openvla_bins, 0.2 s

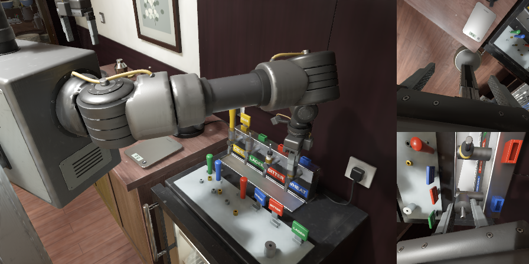R 312 105 926, 4 85 53, 59 -44 67, 32. L -377 -303 910, 4 85 53, 86 23 -45, 110. Base. Camera 766, -4 -85 -53

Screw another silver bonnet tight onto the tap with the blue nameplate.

128 128 129 131 192 168 63 128 128 128 128 128 128 255 128 128 128
